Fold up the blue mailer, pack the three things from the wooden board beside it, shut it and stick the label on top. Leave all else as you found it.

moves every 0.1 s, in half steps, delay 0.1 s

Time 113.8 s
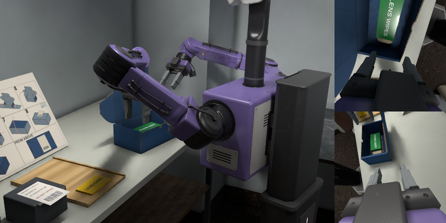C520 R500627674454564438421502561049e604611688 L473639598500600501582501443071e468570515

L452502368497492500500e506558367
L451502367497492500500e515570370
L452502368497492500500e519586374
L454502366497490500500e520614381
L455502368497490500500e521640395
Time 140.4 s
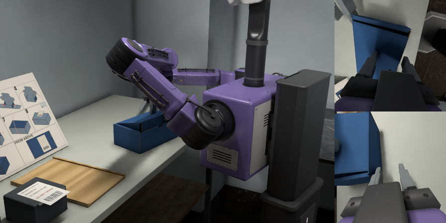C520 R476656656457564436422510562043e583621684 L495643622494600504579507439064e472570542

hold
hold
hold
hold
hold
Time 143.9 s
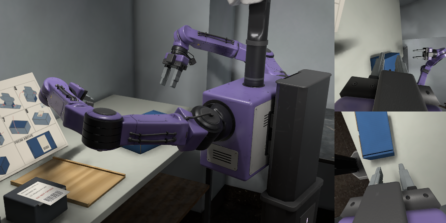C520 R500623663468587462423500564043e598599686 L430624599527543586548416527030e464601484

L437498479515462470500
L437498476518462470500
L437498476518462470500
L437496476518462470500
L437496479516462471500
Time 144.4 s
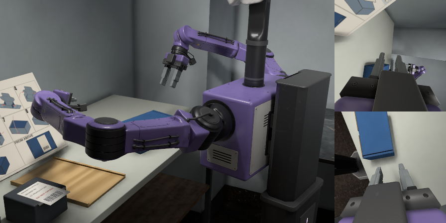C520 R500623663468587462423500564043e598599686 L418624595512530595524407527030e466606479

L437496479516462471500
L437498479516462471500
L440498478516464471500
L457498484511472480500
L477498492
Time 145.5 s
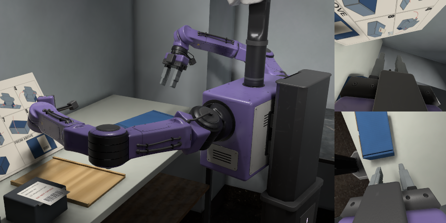C520 R500623663468587462423500564043e598599686 L402623590485516597491402515030e469609476

B496500512
B491500526
R500498494 L501498493 B486499540
B481499550
R500498494 L501498493 B478499559
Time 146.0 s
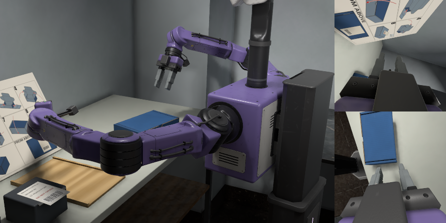C520 R494624653472587459417500556043e591599685 L403623571476517596490402514030e477609466

B475499565
R500500500 L501500499 B474499572
B473498576
B473498577
B474498573
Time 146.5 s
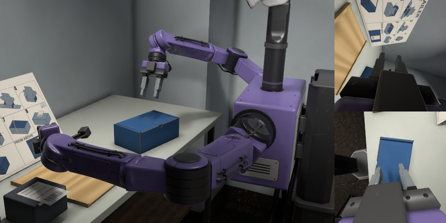C520 R484624624482587453407500536043e570599677 L415623524455516588487402512030e514609437

L501498501 B476499566
B479499559
B483499550
L497500503 B487500539
L497500503 B492500525
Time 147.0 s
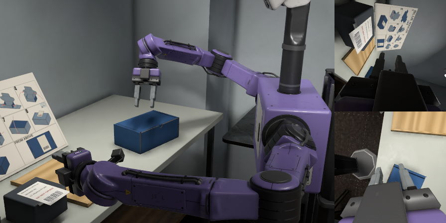C520 R481623592494587451401500512043e552599666 L439623478435516574485402508030e554609419

R499502504 L497500506 B497500512
R499502507 L496500507
hold
hold
hold
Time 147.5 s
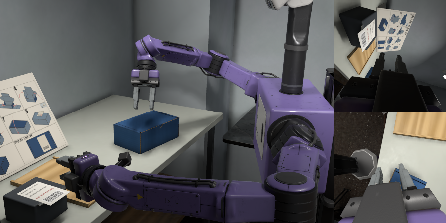C520 R481624589495587450400500509043e549599663 L441623474433517572484402508030e561609416

hold
L501500501
hold
hold
hold
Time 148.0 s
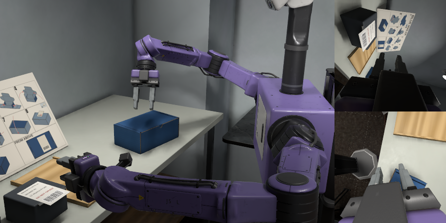C520 R481624588496587450400500509043e549599663 L442623473432516572484402508030e561609416

L501542499
L501586499
L501624499
L500628497
L501594499
hold
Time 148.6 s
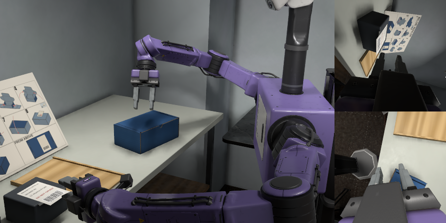C520 R481624588496587450400500509043e549599663 L442639473432516572484402508030e559611417

hold
hold
hold
hold
L485504516
L471508533
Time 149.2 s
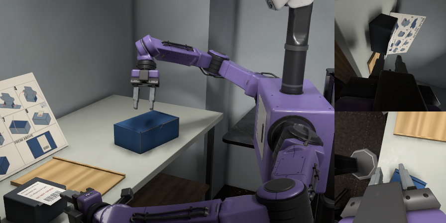C520 R481624588496587450400500509043e549599663 L442645473432516572484402508030e558612417

L461510543
L461510543
L464508537
L470508534
L478504523
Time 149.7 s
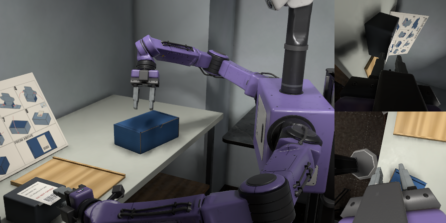C520 R481624588496587450400500509043e549599663 L436647480433516572484402508030e550611421

hold
L496500504
hold
hold
R493502530500514500460 L501500501500502500470
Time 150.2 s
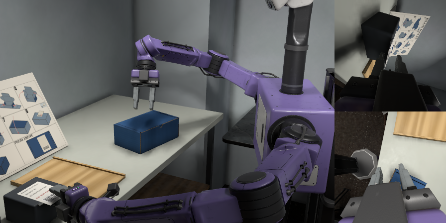C520 R481624588496587450400500509043e549599663 L433647483432516572484402508030e547612422

R484504560500526500460 L500500500
R477504584500538500460
R478504592500540500489 L503492500
R478504592500542500500 L508472497
R475506592500542500500e540514528 L517442494
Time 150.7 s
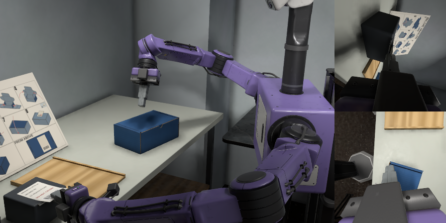C520 R478624599487587452403500526000e554599668 L433647483433516572484402508000e547611423

R478506592500542500500 L527406495
R478506592500542500500 L534386508
R476506594500542500500 L539406546500502500500
R476504588501540501500 L545438585500504500500
R483504564501528501500 L549474617500506500500
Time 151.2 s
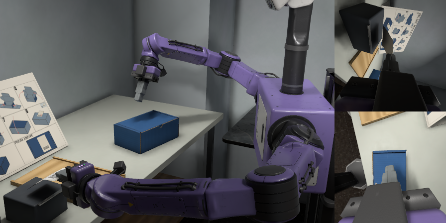C520 R473625618474586457415500553000e562601673 L438631484433516572485402508000e553606419

L549490631500506500500
R497500511500506500500 L551498635500508500500
L552502636500508500500
L552502636500508500500
L552504636500506500500
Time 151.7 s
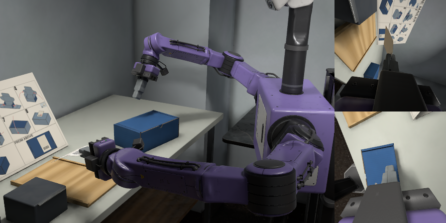C520 R471626626468586461423500564000e565602674 L448627510436516575485402509000e551604421

L552502636500506500500
L552502636500506500500
L552500636501508501500
L552500636501508501500
L552502636
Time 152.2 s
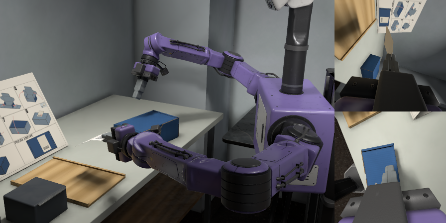C520 R471626626468587461423500564000e565602674 L458628538439517578485402510000e540606427

L552502636500506500500
L553502635500506500500
R500500500 L553500635500508500500
L552500633
L551502635500506500500
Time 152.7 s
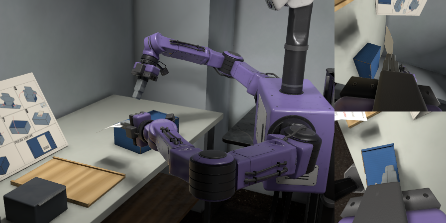C520 R471626626468587461423500564000e565602674 L468628563443516580486402510000e526608441

L551502635500506500500
L552502636500506500500
L551500635500506500500
L551502635500506500500
L551502635500506500500
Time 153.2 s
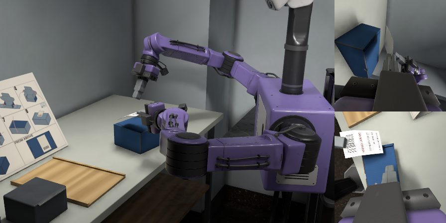C520 R471626626468587461423500564000e565602674 L480629593447516583486402511000e514607464

L549502628500506500500
L536500593
L519500549
hold
hold
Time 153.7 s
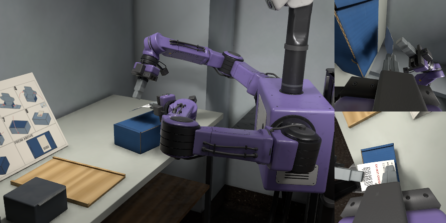C520 R471626627468586461423500564000e565602674 L489629616450517585486402511000e511607486

hold
hold
hold
R501514499 L500522500500502500500
R504528496 L501542499
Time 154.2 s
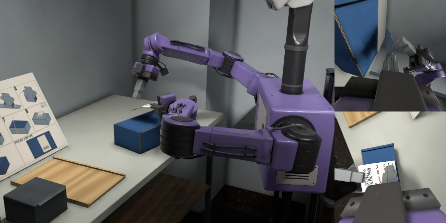C520 R471626626468586461423500563000e565602674 L489629616450517585487402511000e511607486

R507542496 L506558497499502499500
R508550497 L507556496497500497500
R508568497 L508552494494500492500
R507584496 L510546493490500487500e500506503
R504578496 L508532494491500489500
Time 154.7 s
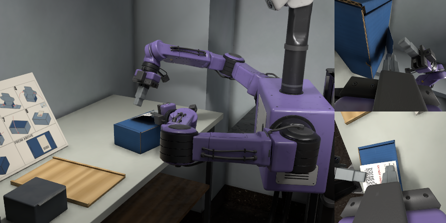C520 R473634626468587461423500564000e567604675 L489638615451518585485402513000e511612486

R503562497
R503532500
R503514500
L501500499
hold
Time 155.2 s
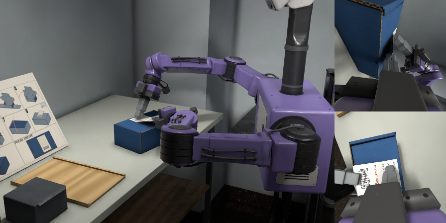C520 R473644625468586461423500564000e569607676 L490642615452524584481403516000e511612486

hold
L499496499500500500513
L500492497
L510488481
L522484460
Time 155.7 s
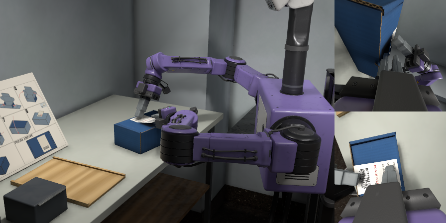C520 R473644625468586461423500564000e569607676 L491642615452524584481403516013e511612486

L538474431
R500506500 L551464413
R501492499 L555444406
R507478493 L552432411
R529476475 L536444440
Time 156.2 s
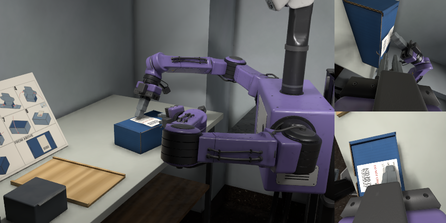C520 R473644625468586461423500564000e569607676 L497638603452524584481403516013e512606474

R549486461 L522468468
R547512462
R528530477
R511532491
hold
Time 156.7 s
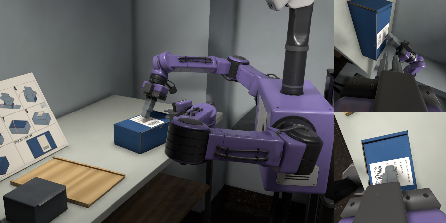C520 R480644619468586461423500564000e572607677 L503629594452524584481403516013e515601466

hold
hold
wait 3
R503492497
R510476493e496500499
R528474477
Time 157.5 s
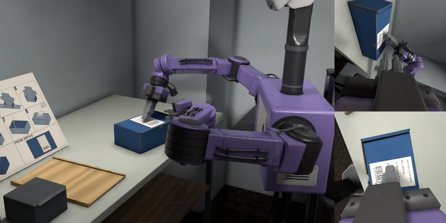C520 R480645619467586461423500564000e573607677 L503629594452524584481403516013e515601466

R546484461
R545512462
R529532475
R513532490
R504522499
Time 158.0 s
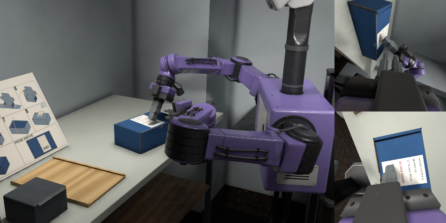C520 R487644613468586461423500564000e576608678 L503629594452524584481403516013e514600466

hold
hold
hold
hold
R500464500500500497540 L501472496500500500540
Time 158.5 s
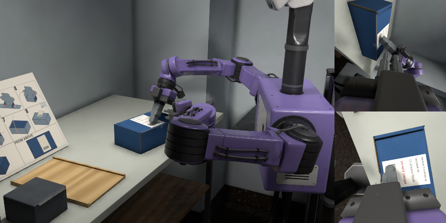C520 R487645613467586461423499564000e576608678 L503629594452524584481403516013e514600466

R504420504500500497540 L504444493500500500540
R514386520500500500540 L505418489500500500540e518448481
R539384537500500500520 L510416487500500500511
R563406561 L510438490
R582432582
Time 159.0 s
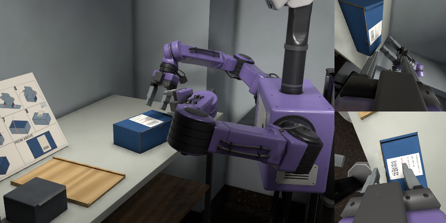C520 R491629617468586461423500564060e577605678 L503617592452524584480403516060e517594464

R592450595
R595460600 L499498501
R597462599
R594464593
R568474568
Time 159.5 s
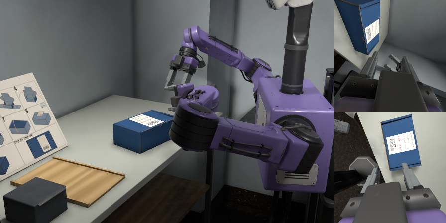C520 R510618636467586461423500564060e596611681 L504615592452524584480403516060e518591463

hold
R512496514
hold
hold
hold
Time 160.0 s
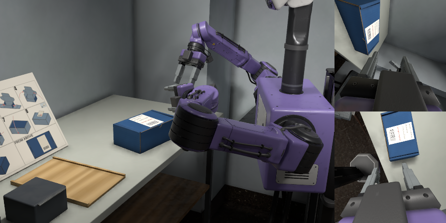C520 R516616642468586461423500564060e602614680 L504615591452524584480403516060e518591463

hold
hold
hold
hold
hold
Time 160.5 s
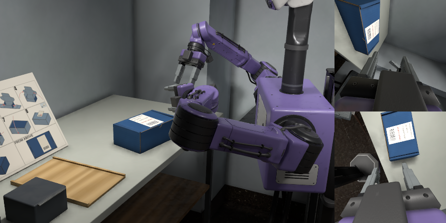C520 R516616642468586461423500564060e602614680 L504615592452524584480403516060e518591463

hold
hold
hold
hold
hold
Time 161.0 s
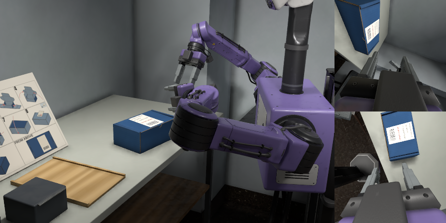C520 R516616642468586461423500564060e602614680 L504615592452524584480403516060e518591463

done
